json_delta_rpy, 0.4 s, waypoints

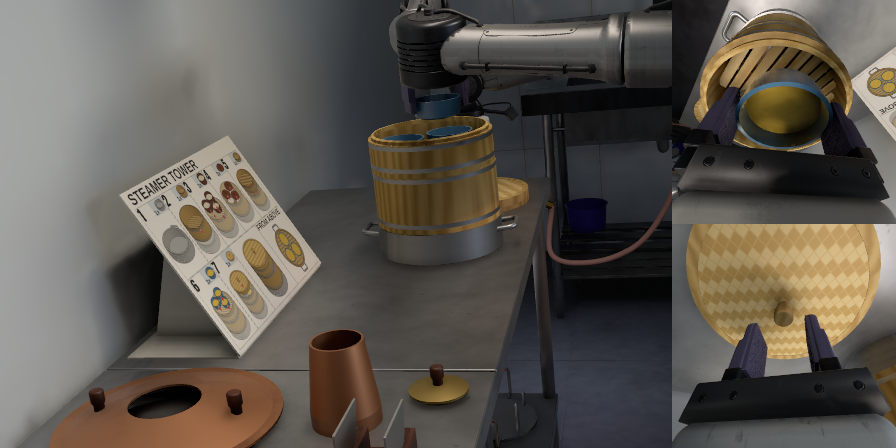R 545 -474 90, 0 0 -100, -69 72 0, 44. L 506 -115 288, 0 0 -100, 82 57 1, 86. Base. Camera 26 1503 557, 39 -88 -27, -92 -36 -13

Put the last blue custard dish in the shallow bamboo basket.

{"right": {"position": {"x": 1.0, "y": 0.1, "z": -38.1}}, "left": {"position": {"x": 0.7, "y": 0.0, "z": -51.5}, "grip": 0.79}, "base": {"forward": 0.0, "left": -0.2, "turn_left": 0.0}}
